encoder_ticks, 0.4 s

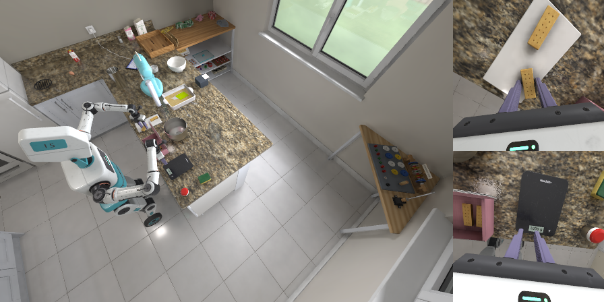R joints 100 35 -85 98 -83 103 -116, 461 -162 127, 1 -7 -100, 0 -100 7, 30. L joints 109 58 -117 93 100 -79 74, 484 352 24, 0 0 -100, 66 -75 0, 40. Torso joints 373. Base. Camera 483 -923 1378, 30 37 -88, 79 -62 1
3182,2442,1081,3158,1107,3216,724,30,3291,2703,713,3109,3184,1153,2885,40,373,0,0,2048

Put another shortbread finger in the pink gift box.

3182,2443,1081,3158,1107,3216,724,30,3292,2703,714,3109,3184,1151,2885,34,373,0,0,2048
